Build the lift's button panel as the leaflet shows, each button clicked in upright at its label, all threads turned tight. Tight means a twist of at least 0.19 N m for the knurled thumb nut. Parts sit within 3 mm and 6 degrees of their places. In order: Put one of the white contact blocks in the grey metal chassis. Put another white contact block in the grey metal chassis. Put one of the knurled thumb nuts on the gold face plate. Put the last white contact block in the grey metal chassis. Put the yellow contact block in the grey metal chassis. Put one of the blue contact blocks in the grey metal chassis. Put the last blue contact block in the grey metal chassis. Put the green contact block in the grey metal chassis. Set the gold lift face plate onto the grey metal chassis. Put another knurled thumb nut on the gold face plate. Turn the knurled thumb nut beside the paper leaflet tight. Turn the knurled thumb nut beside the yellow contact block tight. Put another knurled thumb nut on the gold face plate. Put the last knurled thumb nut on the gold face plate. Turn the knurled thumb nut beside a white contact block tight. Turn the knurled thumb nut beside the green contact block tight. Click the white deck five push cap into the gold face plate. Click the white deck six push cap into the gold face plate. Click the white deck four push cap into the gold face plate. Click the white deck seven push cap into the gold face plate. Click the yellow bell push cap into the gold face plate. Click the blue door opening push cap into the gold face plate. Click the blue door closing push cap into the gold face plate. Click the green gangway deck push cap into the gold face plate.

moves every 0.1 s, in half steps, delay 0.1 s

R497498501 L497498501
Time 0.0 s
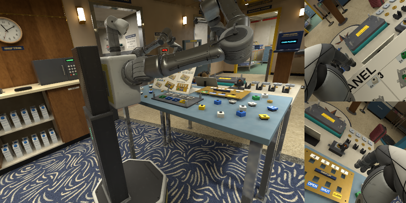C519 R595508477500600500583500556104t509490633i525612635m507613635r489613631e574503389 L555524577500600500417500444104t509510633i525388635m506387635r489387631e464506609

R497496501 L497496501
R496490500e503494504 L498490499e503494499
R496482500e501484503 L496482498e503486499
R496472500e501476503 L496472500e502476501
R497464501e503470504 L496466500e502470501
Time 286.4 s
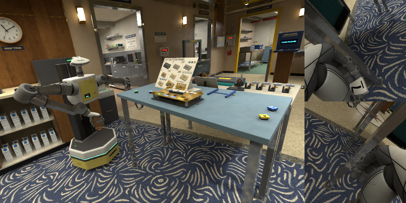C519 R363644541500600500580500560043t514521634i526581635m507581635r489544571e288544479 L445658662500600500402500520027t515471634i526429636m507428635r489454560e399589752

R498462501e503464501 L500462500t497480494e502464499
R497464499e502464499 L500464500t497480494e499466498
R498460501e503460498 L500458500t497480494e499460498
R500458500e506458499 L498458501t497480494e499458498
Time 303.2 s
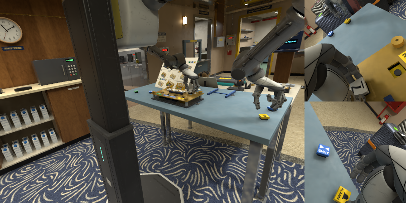C519 R623572404500600500597500477044t514521634i526581635m507582635r489544571e603463343 L559570489500600500431500572027t515471634i527429636m507428635r489454560e480483557

R495494504 L493498500t494480494
Lt494480494
Lt494480494
Lt494480494
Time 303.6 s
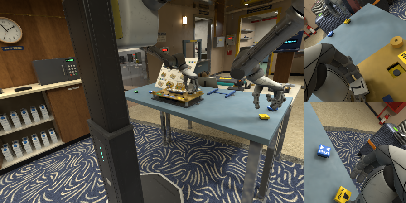C519 R622571404500600500597500477044t514521634i526581635m507582635r489544571e603463343 L559570488500600500431500572027t515471634i527429636m507428635r489454560e479483557

Lt494480494
R497498500 Lt494480494
Re490518487 Lt494480494
Re474538468 Lt494480494
Re466548462 Lt494480494
R496498499e463552465 Lt494480494
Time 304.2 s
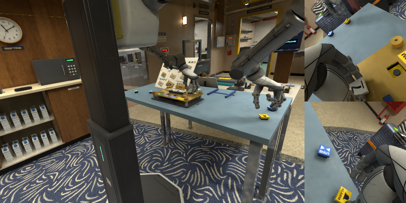C519 R622571404500600500597500477044t514521634i526581635m507582635r489544571e600466340 L559570489500600500431500572027t515471634i527429636m507428635r489454560e479483557

Re459556465 Lt494480494
Re455560467 Lt494480494
Re451564472 Lt495480494
Re447568474 Lt495480494
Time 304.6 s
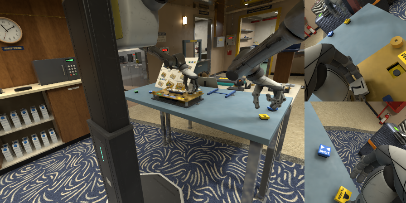C519 R622571404499600500597501477044t514521634i526581635m507582635r489544571e592477333 L559570488500600500431500572027t515471634i527429636m507428635r489454560e479483557

Re441574476 Lt495480494
Re434580481 Lt495480494
Re428584489 Lt495480494
Re424588499 Lt495480494
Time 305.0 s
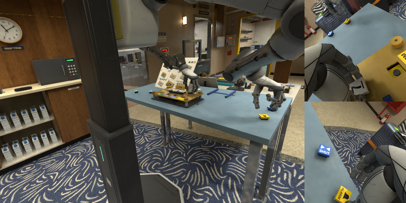C519 R622571404499600500597501477044t514521634i526581635m507582635r489544571e580491328 L559570488500600500431500572027t515471634i527429636m507428635r489454560e479483557

Re420590508 Lt495480494
Re417590518 Lt495480494
R497498500e418586527 Lt495480494
Re445558524 Lt495480494
